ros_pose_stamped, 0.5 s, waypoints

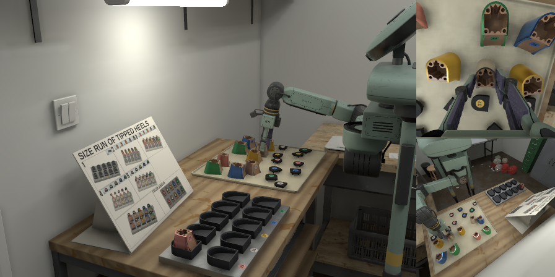R 666 -302 899, 18 3 -98, 15 -99 0, 40. Base. Camera 82 1337 1451, 44 -85 -29, -89 -46 -2
pose: {position: {x: 0.6657, y: -0.3019, z: 0.8990}, orientation: {x: -0.993, y: -0.076, z: -0.094, w: 0.006}}
gripper: {position: 0.0399}
base: {forward: 0.0000, left: 0.0000, turn_left: 0.000}

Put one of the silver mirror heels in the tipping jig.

pose: {position: {x: 0.6638, y: -0.2926, z: 0.9681}, orientation: {x: -0.993, y: -0.076, z: -0.094, w: 0.006}}
gripper: {position: 0.0283}
